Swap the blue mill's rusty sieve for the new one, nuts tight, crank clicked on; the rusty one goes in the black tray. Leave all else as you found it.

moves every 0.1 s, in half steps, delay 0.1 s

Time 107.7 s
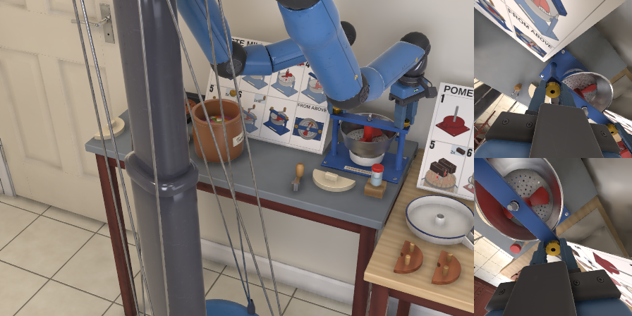C534 R610736632500600500588500547029e557674571 L566736653500600500600500496029e490681628

R500498500499608498500 L500500500500610500500
R500498500500608500500 L500500500500608500500
R500498500500608500500 L500500500500608500500
R500500500500608500500 L500500500500610500500
R500500500500608500500 L500500500500608500500
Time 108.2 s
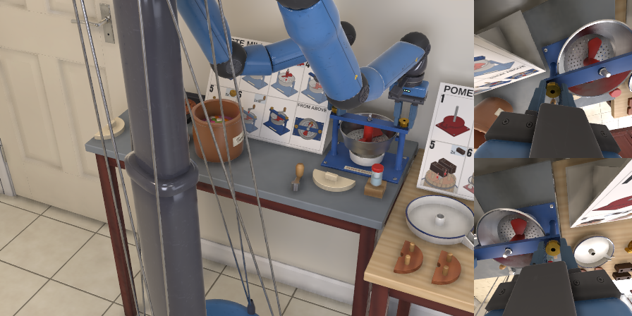C534 R610736632500600500586500449029e557674571 L566736653500600500547500412029e490681628

R500500500500610500500 L500500500500608500500
R500500500500610500500 L500500500500610500500
R500500500500608500500 L500500500500608500500
R500500500500608500500 L500500500500608500500
R500500500498608501500 L500500500500608500500
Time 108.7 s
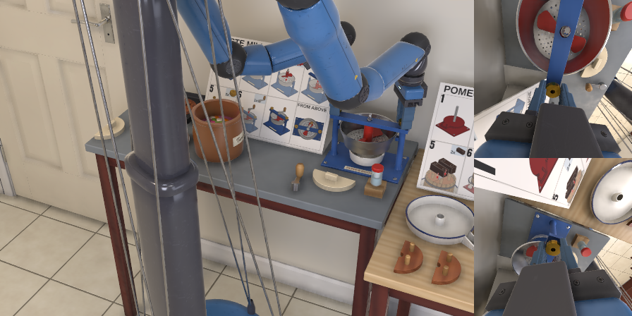C534 R610736632500600500500500400029e557674571 L566736653500600500448500415029e490681628

R500500500498608501500 L500500500500608500500
R500500500500608500500 L500500500500608500500
R500500500500608500500 L500500500500608500500
R499500498498608501500 L500500500500608500500
R499500498498608501500 L500500500500610500500
